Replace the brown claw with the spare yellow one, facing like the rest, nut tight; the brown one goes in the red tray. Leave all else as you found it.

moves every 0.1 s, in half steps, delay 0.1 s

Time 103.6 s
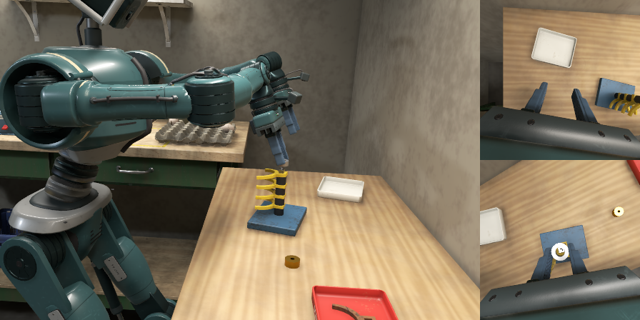C516 R529575508536593489471500404031e487529441 L544566571541590487471500404048e471539629

R500522500
hold
R500504500
hold
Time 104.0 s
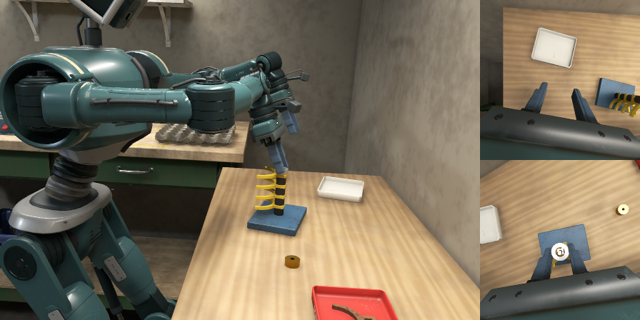C516 R529579508536593489471500404031e487531441 L544566571541590487471500404048e471539629

hold
R500500500500500500523
hold
hold
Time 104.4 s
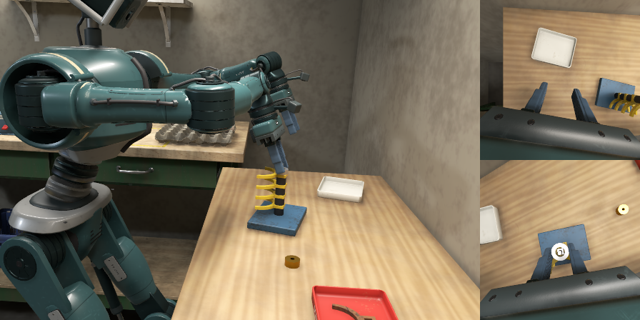C516 R529579508536593489471500404040e487531441 L544567571541590487471500404048e471539629

hold
hold
hold
R500490498
R500472498
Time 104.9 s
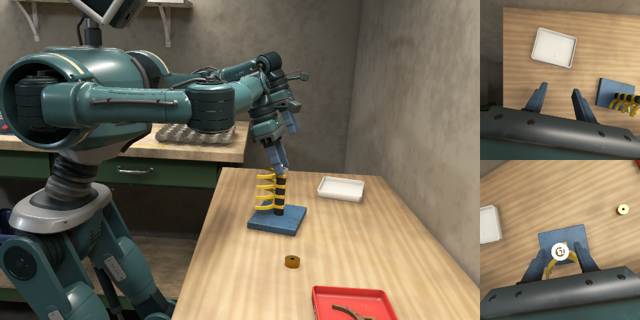C516 R529579508536593489471500404054e487530441 L544567571541590487471500404048e471539629

R500460482500490502500
R502460455501474506500
R504472425501454510500
R504486407502436512500
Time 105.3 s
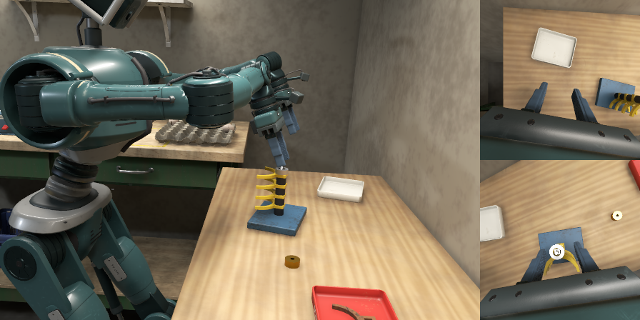C516 R529572501535594494483500401054e485527431 L544567571541590487471499404048e471539629

R505498400500428512500
R503502401498426512500
R503502399496424513500
R502504395494422513500
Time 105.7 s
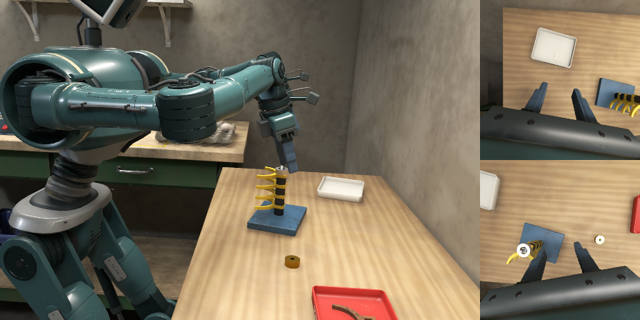C516 R530571481525596509534500406054e477530410 L544567571541590487471499404048e471539629

R503518399491424511500
R501538403487424512500
R501560417485424512500
R499582436483422510500
